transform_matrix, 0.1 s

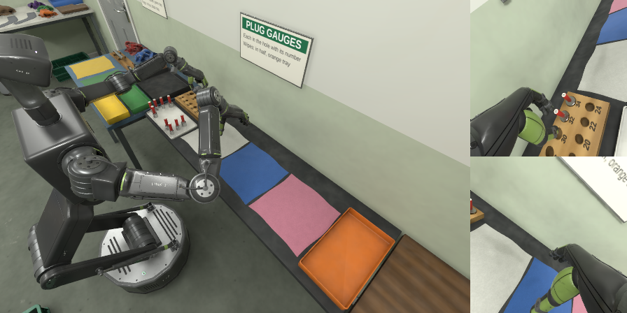R 555 -214 178, 0 0 -100, 100 0 0, 96, tips 15 -12 123, 21 106 124, 4 106 125, -13 107 122, -28 104 102. L 646 182 125, 3 -1 -100, -82 57 -3, 27, tips 15 -26 125, 24 -68 125, 6 -68 125, -10 -40 66, -22 -39 59. Base. Camera 123 -766 794, 41 51 -75, 77 -64 -1
right matrix: -0.001 1.000 -0.002 0.555 1.000 0.001 0.001 -0.214 0.001 -0.002 -1.000 0.178; gripper: 0.096; thumb: 0.015 -0.012 0.123; index: 0.021 0.106 0.124; middle: 0.004 0.106 0.125; ring: -0.013 0.107 0.122; little: -0.028 0.104 0.102
left matrix: -0.566 -0.824 0.027 0.646 -0.824 0.566 -0.008 0.182 -0.009 -0.027 -1.000 0.125; gripper: 0.027; thumb: 0.015 -0.026 0.125; index: 0.024 -0.068 0.125; middle: 0.006 -0.068 0.125; ring: -0.010 -0.040 0.066; little: -0.022 -0.039 0.059
base: 0.000 0.000 0.000

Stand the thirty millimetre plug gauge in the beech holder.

right matrix: -0.001 1.000 -0.001 0.555 1.000 0.001 0.000 -0.213 0.000 -0.001 -1.000 0.178
left matrix: -0.643 -0.766 0.018 0.617 -0.766 0.643 -0.007 0.212 -0.006 -0.018 -1.000 0.125; thumb: 0.016 -0.026 0.125; middle: 0.006 -0.067 0.125; little: -0.021 -0.039 0.059
